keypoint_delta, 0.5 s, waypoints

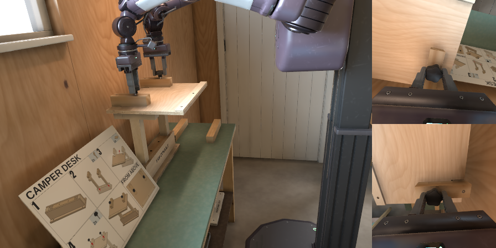R -137 224 1200, 0 100 0, -97 0 22, 37. L -206 225 948, 0 100 0, -16 0 -99, 36. Base. Camera 609, -3 37 93, 100 9 0

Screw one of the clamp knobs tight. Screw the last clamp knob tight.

R501501500490499486510499513 L500501500486499509515499491 B500500500
